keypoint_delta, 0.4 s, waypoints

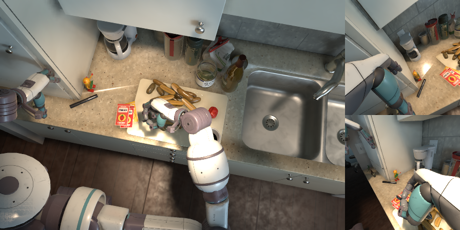R -88 1174 326, -56 79 -25, -42 -1 91, 0, tips 24 46 133, 27 67 135, 8 55 81. L -442 1048 382, 0 100 0, -19 0 -98, 119, tips 21 14 152, 30 -130 154, 6 -130 154. Camera 1379, 1 96 29, 100 -2 0

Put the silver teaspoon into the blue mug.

R641503457436454547451454559t501503499i500497498m500500500 L500500500500500500500500500
